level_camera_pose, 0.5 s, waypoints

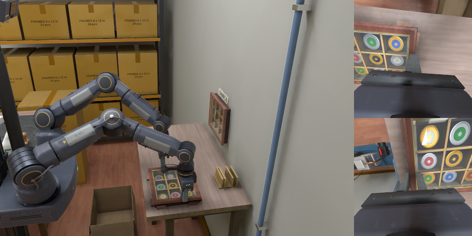R 42 835 984, -1 100 1, -18 -1 98, 19. L -59 827 1202, 0 100 0, -18 0 98, 0. Base. Camera 876, 1 43 90, 100 -1 0
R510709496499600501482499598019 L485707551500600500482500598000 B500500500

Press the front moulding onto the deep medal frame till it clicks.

R511709496499600501482499598000 L485697556500600500482500598000
